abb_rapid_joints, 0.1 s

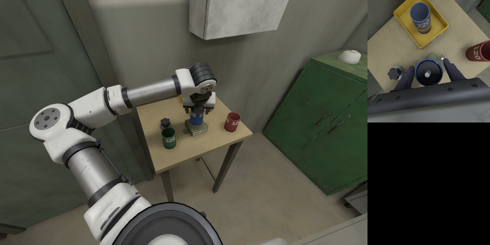R joints -39 98 74 126 98 89 111, 665 -190 104, 41 -14 -90, -32 -95 0, 72. Torso joints 526. Camera 248 -21 499, 67 -18 -72, -26 -97 0
MoveAbsJ [-38.9,98.5,74.2,126.2,97.7,88.8,110.7], vmax, fine, tool0;
g_MoveTo 72.0;
Set_torso [526.3];

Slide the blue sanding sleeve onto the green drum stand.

MoveAbsJ [-38.8,98.7,73.8,125.9,97.1,89.0,111.0], vmax, fine, tool0;
g_MoveTo 74.2;
